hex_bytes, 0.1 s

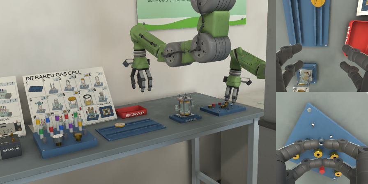R 476 421 1550, -13 99 6, -43 0 -90, 6, tips 19 -12 131, 18 10 131, -18 6 129, -18 -6 129. L 1 288 1421, 0 100 0, -45 0 89, 74, tips 19 45 146, 18 -45 147, -18 -45 146, -18 45 146. Base. Camera 467, -1 21 98, 100 5 0

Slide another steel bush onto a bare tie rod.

7238B078B801801811FFF80080080080080080080080080080080080080080080080080080069C800800800800800800800800800800800800800800800
